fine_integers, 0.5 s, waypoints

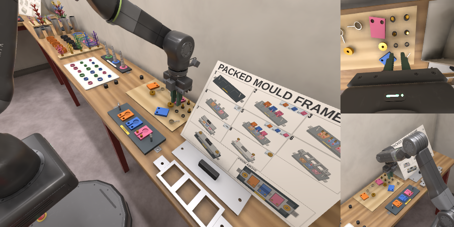R 596 -193 77, 0 0 -100, -15 -99 0, 19. Camera 193 -479 482, 57 44 -69, 63 -78 2
59628,-19290,7743,31308,-2283,-71,1862

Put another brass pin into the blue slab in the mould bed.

64592,-19499,6814,31308,-2284,18,1862
